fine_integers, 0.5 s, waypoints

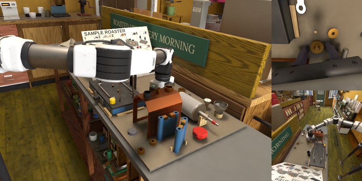R 828 150 27, 0 0 -100, 86 51 1, 52. Base. Camera 523 -588 494, 22 86 -46, 97 -24 2
82771,14984,2709,15507,27311,89,5196,0,0,0

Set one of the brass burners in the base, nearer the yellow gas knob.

82768,14976,2699,15510,27311,89,2646,0,0,0
